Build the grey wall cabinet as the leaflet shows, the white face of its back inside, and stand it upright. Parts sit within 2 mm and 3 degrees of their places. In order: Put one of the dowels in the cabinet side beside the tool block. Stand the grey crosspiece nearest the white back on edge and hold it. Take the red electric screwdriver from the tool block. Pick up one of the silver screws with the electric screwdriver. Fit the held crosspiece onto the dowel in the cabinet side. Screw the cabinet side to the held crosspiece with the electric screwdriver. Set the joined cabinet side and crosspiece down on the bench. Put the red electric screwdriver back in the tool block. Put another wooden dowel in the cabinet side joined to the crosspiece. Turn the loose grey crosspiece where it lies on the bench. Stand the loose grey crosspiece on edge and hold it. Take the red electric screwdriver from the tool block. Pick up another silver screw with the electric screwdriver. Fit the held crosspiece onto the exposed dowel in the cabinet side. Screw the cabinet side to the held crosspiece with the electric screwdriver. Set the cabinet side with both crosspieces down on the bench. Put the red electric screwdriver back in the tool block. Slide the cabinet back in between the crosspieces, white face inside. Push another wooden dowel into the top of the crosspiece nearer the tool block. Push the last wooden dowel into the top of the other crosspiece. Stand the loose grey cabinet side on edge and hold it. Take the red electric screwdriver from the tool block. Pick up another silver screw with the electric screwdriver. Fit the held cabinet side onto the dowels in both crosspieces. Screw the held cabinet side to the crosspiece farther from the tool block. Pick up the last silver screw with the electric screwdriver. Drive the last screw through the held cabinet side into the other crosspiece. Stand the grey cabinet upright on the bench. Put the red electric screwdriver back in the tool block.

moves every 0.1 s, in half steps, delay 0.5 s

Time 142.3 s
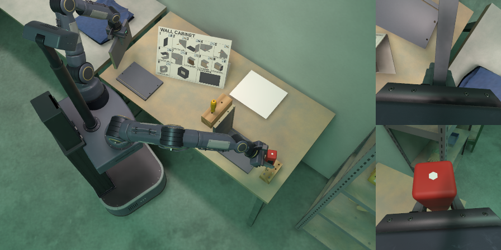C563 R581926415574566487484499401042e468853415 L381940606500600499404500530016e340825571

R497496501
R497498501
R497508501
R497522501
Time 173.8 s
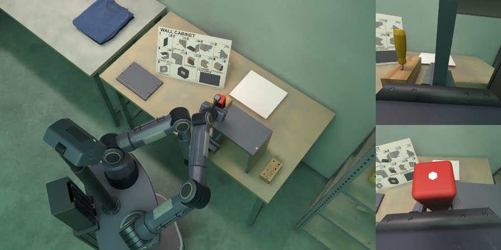C563 R521885469539564566586499449042e491844352 L524951471565498576576500435016e474878447

hold
R504522498
hold
hold
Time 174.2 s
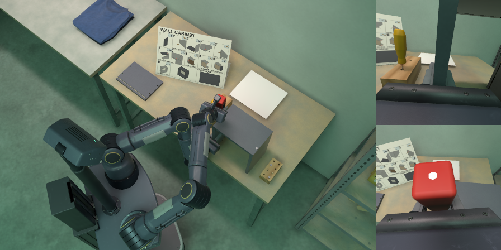C563 R521885469539564566586499450042e491845352 L524951471565498576576500435016e474878447

hold
hold
hold
R504518498
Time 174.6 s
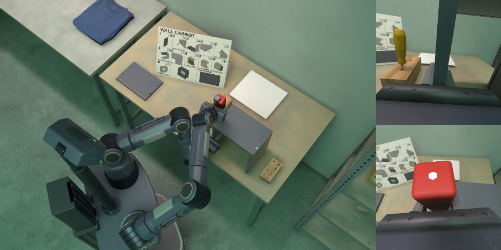C563 R521886469539564566586499450042e491845352 L524951471565498576576500435016e474878447

hold
R504514498497508501500
R502508497499506502500
R499500497500504500500
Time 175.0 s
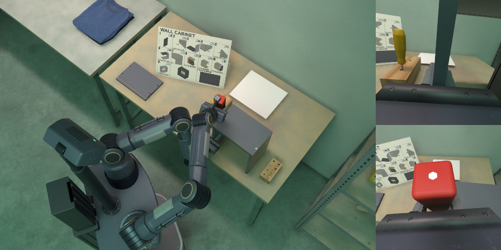C563 R521886469538565566587499450042e491845352 L524951471566498575576500434016e474878447

R498488496500502500500
R497476498500502500500
R497462498
R495440497 L496500500
R495438497
R498422499
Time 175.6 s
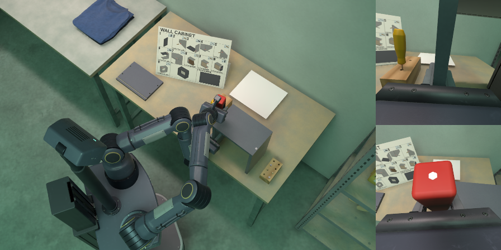C563 R521886469538565566587499451042e491845352 L524951471566498576576500434016e474878447

R498410499
R498400499 L497492501
R498404499 L497484501
R497428498 L498470496
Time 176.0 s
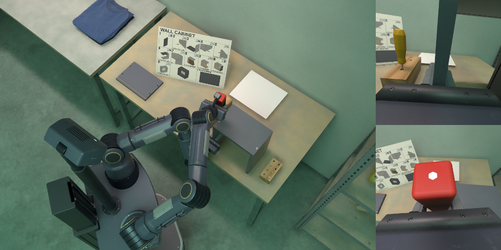C563 R521879469539565566586500450042e490843352 L524951471564498577577500436016e474878447

R495454497501500498500 L494456487
R498478496 L489442463
L481434441
R498496496 L476432421
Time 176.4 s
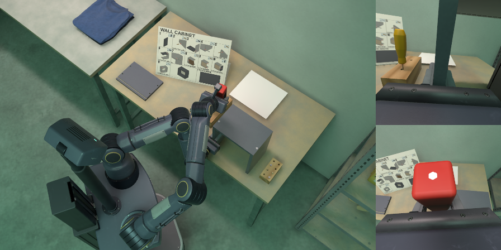C563 R521861469538565566587500450042e486841355 L524951471564498577577500436016e474878447

L473430411e494460459
L471430407e494462455
L472436417e493468461
L480452440
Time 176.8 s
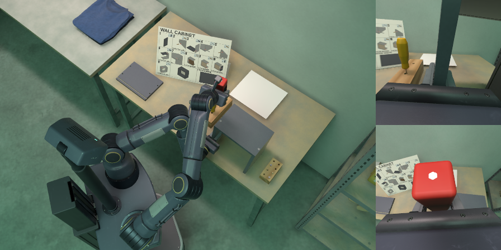C563 R521851469539565566587499450042e483840358 L522944468563502577577505437017e472870446

L489468463
L495480481
hold
hold
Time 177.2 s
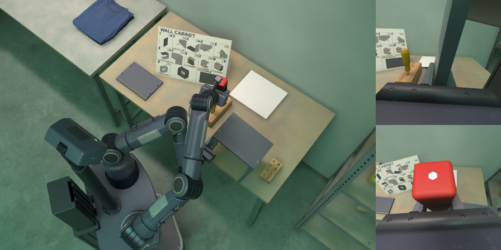C563 R521850469539565566587499450042e483840358 L516932450564501577577505437018e470860437

hold
hold
B499500501
B492504510
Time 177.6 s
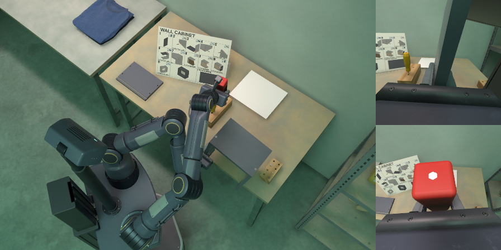C563 R521850469539565566587499450042e483840358 L513925441564501577577505436018e469856433

B480509527
B467515544
B457518556
B453520559
B456519557
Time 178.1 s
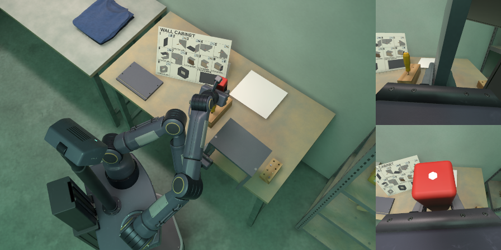C563 R521851469539565566587499450042e483840358 L513925441564501577577505436018e468857433

R505500496 B464515547
B477509531
hold
hold
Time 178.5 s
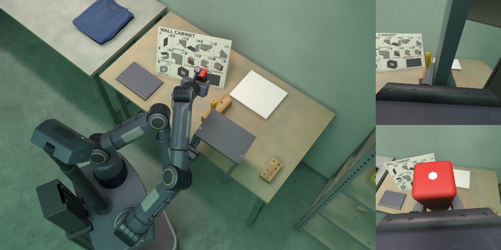C563 R494850483530565570592499461042e470840369 L490925454554501584584505446018e447856441

hold
hold
hold
hold
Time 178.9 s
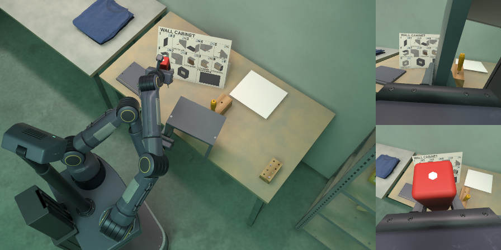C563 R459850496521565573596499474042e452840380 L459925467541501591591504459018e419857448

hold
hold
hold
hold
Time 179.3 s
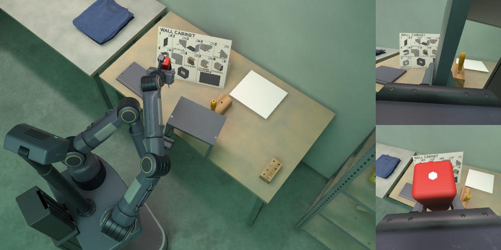C563 R461851496520565574597500474042e452840380 L460925467542501591591505458018e419857448

L493500505501502498500
L485502514
L471506530500504493500
L462508542498506487500
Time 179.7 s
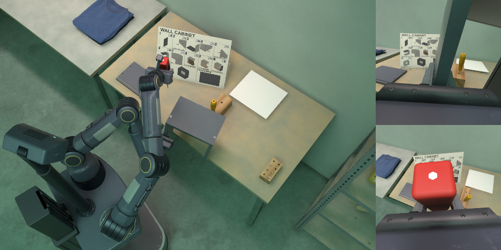C563 R460851496520565574597499474042e452840380 L460925467542501591591505458018e419857448

L452512551498506487500
L449514556497504489500
L448514558497504489500
L449514556497506489500
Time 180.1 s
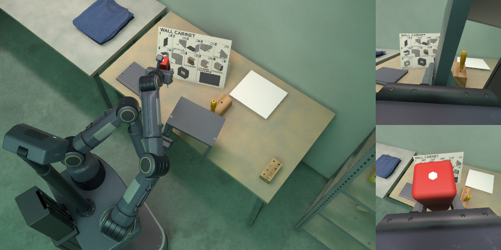C563 R460851496520565574597499474042e452840380 L458926469543502590590509457019e418856449

L449516556498506487500
L452514555497504489500
L451514557497504489500
L449514556497506489500e458524561
